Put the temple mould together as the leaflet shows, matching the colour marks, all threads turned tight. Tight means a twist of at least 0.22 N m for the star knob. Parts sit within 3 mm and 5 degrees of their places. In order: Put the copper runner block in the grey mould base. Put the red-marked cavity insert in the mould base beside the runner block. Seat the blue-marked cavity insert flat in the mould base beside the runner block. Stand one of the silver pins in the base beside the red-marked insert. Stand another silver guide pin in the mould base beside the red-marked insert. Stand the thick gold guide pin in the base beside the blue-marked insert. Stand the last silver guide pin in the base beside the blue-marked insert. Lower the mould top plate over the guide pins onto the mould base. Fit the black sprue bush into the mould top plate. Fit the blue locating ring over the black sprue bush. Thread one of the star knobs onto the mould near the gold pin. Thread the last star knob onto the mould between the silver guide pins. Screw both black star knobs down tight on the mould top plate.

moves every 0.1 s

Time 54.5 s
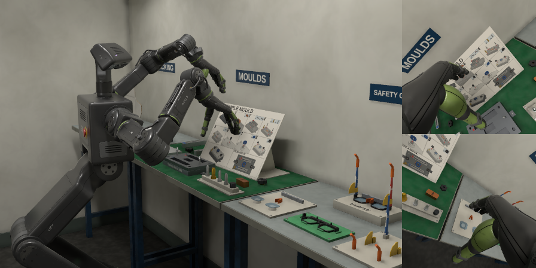C511 R515585672500600501592500540096t515488623i521606624m504606625r487607622l472604602e461584613 L509558761500600500408500460096t515512623i521394624m504394625r487393622l472396602e441531811

hold
hold
hold
R504507511t500504501i500496501m500495500r500495500l500497502 L495492506500499500500
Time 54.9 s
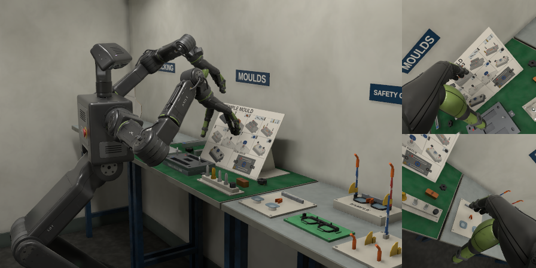C511 R515586672500600501592499540096t515488623i521606624m504606625r487607622l472604602e461584613 L508557760500600500409500460096t515512623i521394624m504394625r487393622l472396602e441531811

R510517520500499500500t500512501i500488501m500488500r500488500l500491505 L489485511500498500500
R514525528t500511501i500487501m500488500r500488500 L478487523500496500500
R517530535500499500500t500513500i500488500m500488500r500488500l501491504 L467493536500495500500e471488531
R519533540500498499500t500512500i500489500m500488500r500488500l501490503 L460496544500493500500e463489537
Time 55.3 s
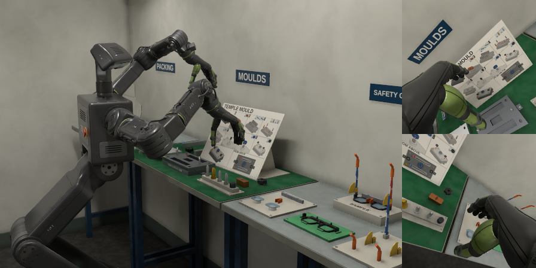C511 R521596683499600501591500542077t515500624i521592626m504593625r488594622l472595607e464579614 L500553769501600500411501455096t515512623i521394624m504394625r487393622l472396602e434527819

R520535541t500512500i500489500m500488500r500488500l501491502 L457497545500493500500e464496537
R521536540500499499500t500513500i500489500m500488500r500488500l500485501 L458501544500493501500e460498534
R521536540500499499500t500506500i500494500r500493500l500492500 L459505544500493501500e457500532
R521536540500498499500t501512499i500495499m500497499r500495500l500495500 L459510543500492501500e460507533
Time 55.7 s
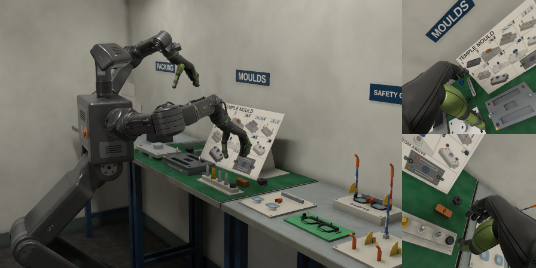C511 R531614703500600500590501544049t515515624i521579626m504579625r488579622l473579609e474565622 L479555791501600500417501444096t515512623i521394624m504394625r487393622l472396602e415526835

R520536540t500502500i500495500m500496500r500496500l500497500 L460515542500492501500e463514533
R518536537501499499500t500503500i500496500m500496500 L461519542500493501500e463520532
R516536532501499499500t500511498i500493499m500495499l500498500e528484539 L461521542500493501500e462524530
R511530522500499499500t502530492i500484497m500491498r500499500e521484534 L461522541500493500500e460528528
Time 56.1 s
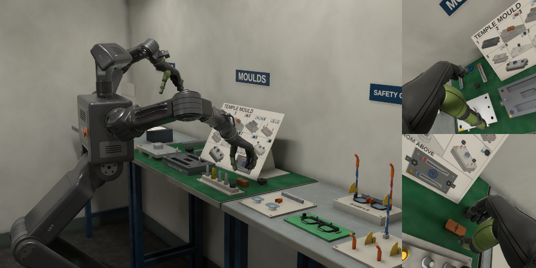C511 R539631717499600499589501546033t515524623i521572625m504574624r488576622l473577609e488556638 L462564810501600500424500435096t515512623i521394624m504394625r487393622l472396602e398535849

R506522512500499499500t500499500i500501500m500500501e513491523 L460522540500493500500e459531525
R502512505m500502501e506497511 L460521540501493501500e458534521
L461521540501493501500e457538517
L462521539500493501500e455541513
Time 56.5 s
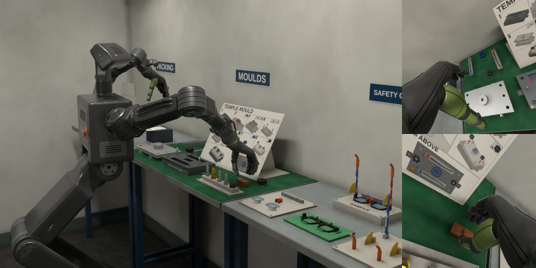C511 R540635720500600500588500547038t515521624i521574625m504574625r488575622l473577609e491553645 L445574828501600500431500427096t515512623i521394624m504394625r487393622l472396602e379550859

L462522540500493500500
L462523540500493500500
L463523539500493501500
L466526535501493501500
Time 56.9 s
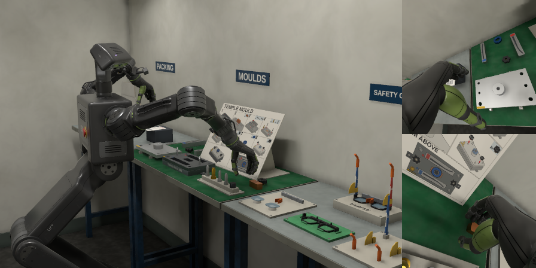C511 R540635720500600500588500547039t515520624i521574625m504574625r488575622l473577609e491553644 L428585845500600499440500420096t515512623i521394624m504394625r487393622l472396602e359572860

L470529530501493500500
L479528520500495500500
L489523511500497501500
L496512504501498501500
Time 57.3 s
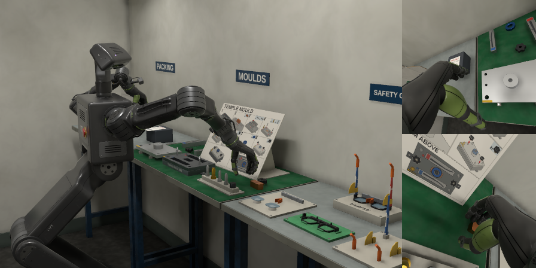C511 R539635720500600500588500547039t515520624i521574625m504574625r488575622l473577609e491553644 L420596853500600499445499416096t515512623i521394624m504394625r487393622l472396602e346588855

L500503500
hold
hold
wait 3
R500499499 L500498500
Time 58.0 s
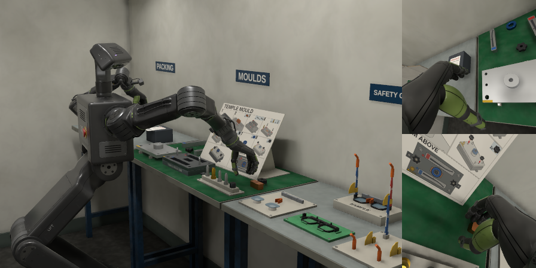C511 R540635720500600500588500547039t515520624i521574625m504574625r488575622l473577609e491553644 L420596853500600500446500416096t515512623i521394624m504394625r487393622l472396602e346588854

hold
hold
R500499500
hold
R505499497r500499500
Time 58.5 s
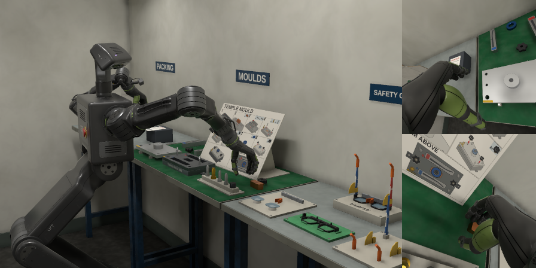C511 R540635720500600500588500547039t515520624i521574625m504574625r488575622l473577609e491553644 L420596853500600500446500416096t515512623i521394624m504394625r487393622l472396602e346588854

R512499492
R520500486500499500500t500503500i500499500r500499500l500499500
R526500482500498500500t500509499i500496500m500498500
R526500482500498500500t500503500i500499500m500499500r500499500
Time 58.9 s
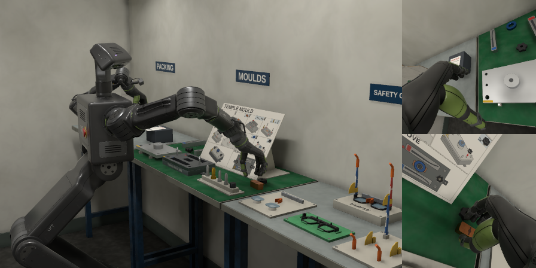C511 R549635713500600499588500548033t515525624i521572625m504574625r488574622l473576609e491554643 L420596853500600500446500416096t515512623i521394624m504394625r487393622l472396602e346588854

R522500484t501510498i500495499m500496499l500499500
R515499489501499500500t500495501i500501500m500499500
hold
R501499499t499493501m500501501
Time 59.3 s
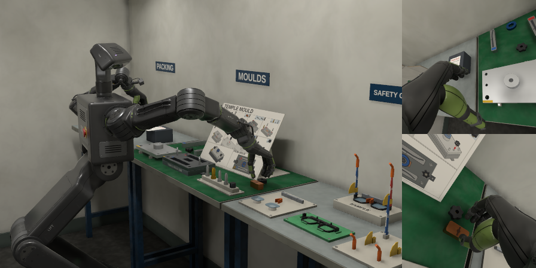C511 R555635710500600500587500549035t515522624i521572625m504572625r488573622l473575609e491555643 L420596853500600500446500416096t515512623i521394624m504394625r487393622l472396602e346588854

hold
hold
R500508496500501500500
R500517492e502502502
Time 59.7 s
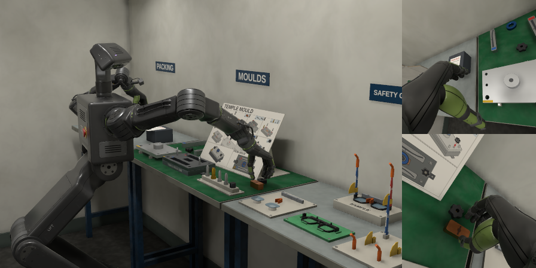C511 R555638709500600500587500549037t515521624i521573625m504573626r488573622l473575609e491555643 L420596853500600500446500416096t515512623i521394624m504394625r487393622l472396602e346588854

R500520493500501500500e504500506
R500517498
R500510500
hold
